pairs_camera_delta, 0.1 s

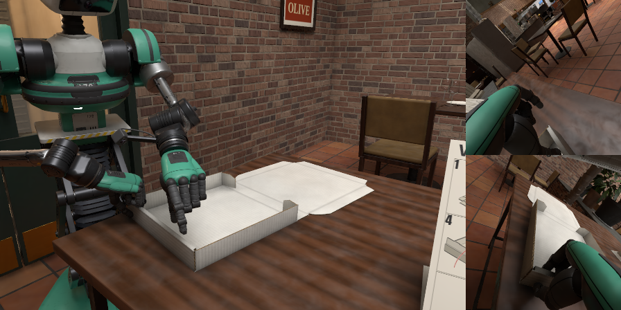R -239 139 815, 15 88 44, 88 -32 35, 1, tips 16 34 123, 16 54 125, 7 45 62, -10 43 55, -22 42 51. L -102 125 623, 9 99 5, -34 -2 94, 49, tips 15 -3 124, 15 -90 125, 6 -43 74, -10 -40 66, -21 -39 60. Base. Camera 1182, 0 -95 -30

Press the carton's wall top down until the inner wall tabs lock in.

R: position x=+0 y=+0 z=+0 rotation rx=+0.0 ry=+0.1 rz=-0.1 grip=-1 thumb thumb_x=+2 thumb_y=+8 thumb_z=-2 index index_x=+2 index_y=-11 index_z=-4 middle middle_x=+0 middle_y=+0 middle_z=+1 ring ring_x=+0 ring_y=-1 ring_z=+0 little little_x=+0 little_y=+0 little_z=+1 | L: position x=+1 y=+5 z=+0 rotation rx=-0.3 ry=-0.7 rz=-0.4 thumb thumb_x=+0 thumb_y=+0 thumb_z=+0 index index_x=+0 index_y=+0 index_z=+0 middle middle_x=-1 middle_y=+0 middle_z=+0 ring ring_x=+0 ring_y=+0 ring_z=+0 little little_x=+0 little_y=+0 little_z=+0 | base forward=+0 left=+0 turn_left=+0.0
